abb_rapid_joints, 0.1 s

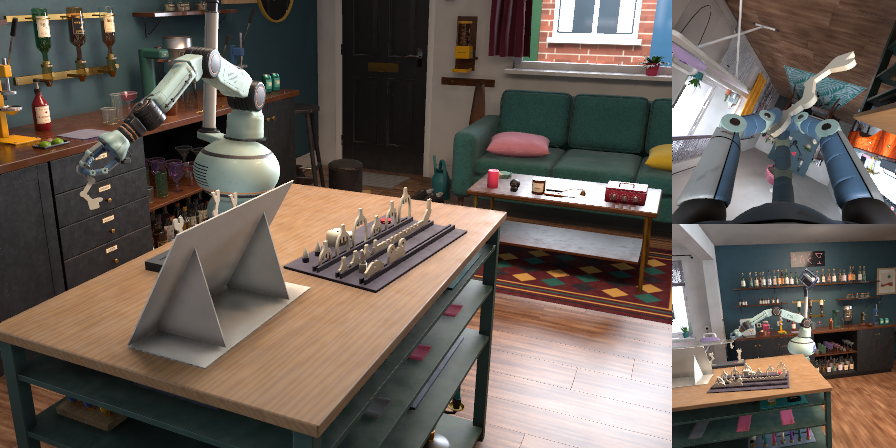R joints 145 64 57 -65 29 -5, -770 -382 189, -83 0 -56, 0 -100 0, 1, tips 0 -11 146, 0 6 142, -8 2 147. Torso joints 307. Base. Camera -1345 -2389 683, 56 76 -32, 80 -59 0
MoveAbsJ [145.1,64.0,57.5,-65.1,29.3,-4.5], vmax, fine, tool0;
g_MoveTo 1.0;
Set_thumb [0.0,-11.1,146.0];
Set_index [-0.1,5.7,142.3];
Set_middle [-8.3,2.3,146.6];
Set_torso [307.0];
Set_base [0.0,0.0,0.0];

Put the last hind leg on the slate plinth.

MoveAbsJ [145.1,64.0,57.6,-65.2,29.2,-4.4], vmax, fine, tool0;
g_MoveTo 26.7;
Set_thumb [1.0,15.5,128.1];
Set_index [-20.0,-12.0,121.9];
Set_middle [23.2,-12.2,120.1];
Set_base [-32.1,-1.4,6.4];
